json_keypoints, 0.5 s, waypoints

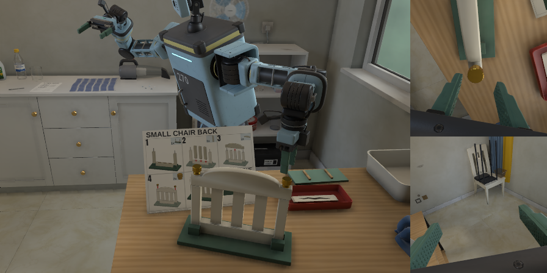R 451 -261 539, 81 51 -29, 55 -83 9, 110. L 225 749 308, -2 0 -100, -91 -42 1, 46. Base. Camera 912 1336 812, -51 -75 -43, -83 55 3
{"right": {"points": [353.2, -322.2, 573.7, 414.9, -207.4, 533.2, 486.5, -315.2, 545.1]}, "left": {"points": [227.1, 748.4, 428.4, 194.9, 734.8, 308.9, 254.9, 762.8, 307.9]}, "base": [0.0, 0.0, 0.000]}

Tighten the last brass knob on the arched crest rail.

{"right": {"points": [353.2, -322.2, 573.9, 414.9, -207.3, 533.4, 486.5, -315.2, 545.3]}, "left": {"points": [232.4, 754.3, 431.3, 213.6, 726.1, 311.5, 247.8, 782.9, 311.1]}}
